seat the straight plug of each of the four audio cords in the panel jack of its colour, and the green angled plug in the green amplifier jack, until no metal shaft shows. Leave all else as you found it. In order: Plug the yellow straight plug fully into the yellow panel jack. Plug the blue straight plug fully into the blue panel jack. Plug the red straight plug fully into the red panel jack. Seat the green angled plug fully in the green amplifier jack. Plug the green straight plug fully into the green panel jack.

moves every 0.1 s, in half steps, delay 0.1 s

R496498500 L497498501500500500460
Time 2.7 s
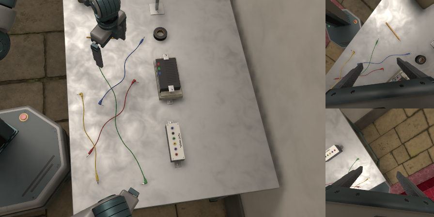C569 R490747257500600500447500415128e411693228 L475761402500600500553500585128e425668467

R493498493 L496502495497502501460
R486498484 L493508489494506501460
R476498463 L489518472487516501460
R461498442 L486530455479528503460
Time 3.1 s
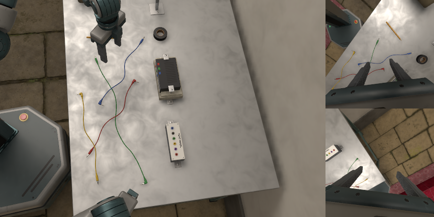C569 R488747253500600500447500415128e409693226 L474764400499600496557504582034e426671468

R449498423 L487544430472540503475
R441498413 L491556406464548505500
R448498422 L495556392465548504500
R459498438 L498548392468540501500
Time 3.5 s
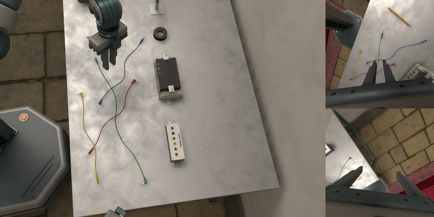C569 R480747241500600500447500415128e401693214 L474771387494598480574518565022e434686471

R470498455 L499540397475532498500
R477498469 L500530415482524498500e571642486
R484498480 L499518438489516498500e553606484
L500508460495508497500e535548482
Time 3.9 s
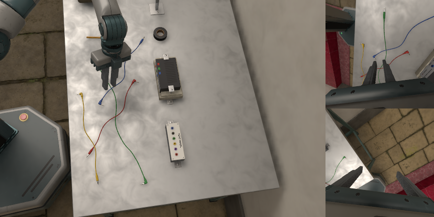C569 R477747235500600500447500415128e396694209 L474778371490595470584525549022e446708469

R492498495 L498504470495504497500e520492484
R493496496 L497502472495504497500e517448477
R493498496 L497504472497506498500e519434474
R495500497 L498504470498506496500e521430466
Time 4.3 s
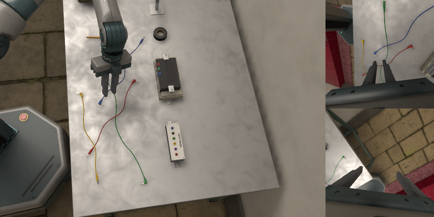C569 R476747234500600500447500415128e396693208 L474778367490594469585524547022e449703466

R496500495 L498504470e520440468
L498504470497504498500e520446468
R495498497 L497504472497504498500e520448465
R495496497 L498502470497506498500e522454465
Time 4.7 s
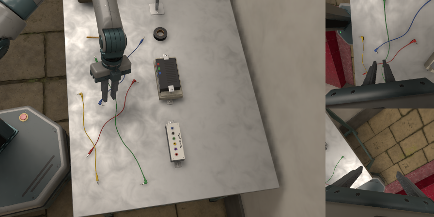C569 R476747234500600500447500415128e396694208 L474780362491594468587524544022e452694461

R495498497 L498504451496508495500e535438442
R495498497 L495508421496510491500e554424407
L495512392498514489500e571412370
L490512366500514486500e583422339
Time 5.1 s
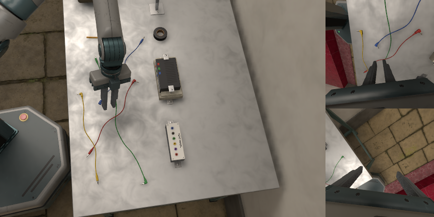C569 R476747233500600500447500415128e395693208 L474781348493594467590520538022e460681448

L487510349501516484500e582426315
L480510341502516482500e572434297
L476510340504516483500e565462300
L471510340504516483500e557492309
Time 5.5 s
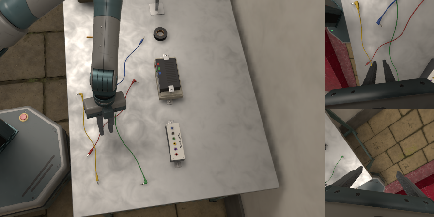C569 R476747233500600500447500415128e395694208 L472784323499596471595510530022e472669415

L470512346505514484500e553520327
L472514364504510486500e540528348
L476518388502506489500e536548383
L483520416503502492500e538570422
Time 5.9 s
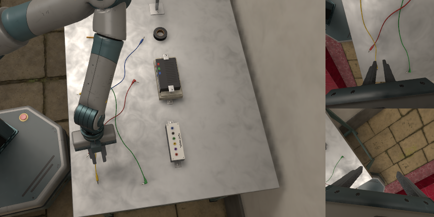C569 R476747233500600500447500415128e395693208 L468786303504596474597503524022e480672389

L486524439e538584451
L492522464e530576472
L494520480499498497500e521556485
L496514491e513536494
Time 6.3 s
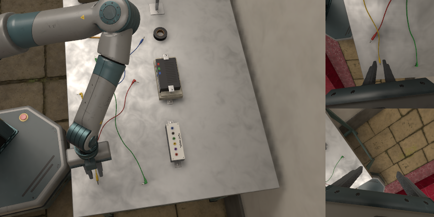C569 R476747233500600500447500415128e395693208 L467790295506597475597501525022e485684382

L496508495e509526496
L498504499e506514499
hold
hold
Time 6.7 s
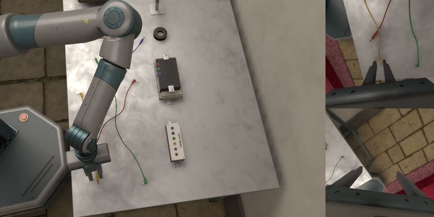C569 R476747233500600500447500415128e395693208 L467792294507597475597500525022e486687382

hold
hold
hold
L497498501
R496496500
R494496501 L494496501
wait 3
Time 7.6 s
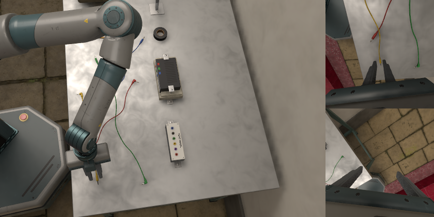C569 R475747233500600500447500415128e395693208 L466791294507597475597500525022e486686382

hold
L500502500496502500500
L500506500494502498500
L500510500489502498500
L499512502488502497500e503512514
L499514502e502508508
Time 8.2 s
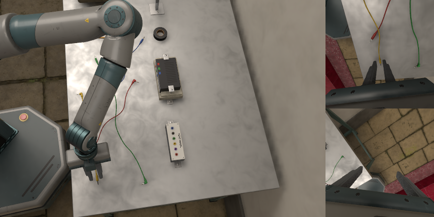C569 R475747233500600500447500415128e395693207 L467793294507595470597500524022e487688385

L497516501e500502496
L498514499498500499500e501504491
L498512499e500500488
hold
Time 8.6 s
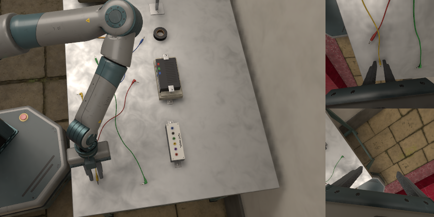C569 R475747233500600500447500415128e395693208 L467796294508594468597500524022e487689384

hold
hold
hold
L497498501500500500478
hold
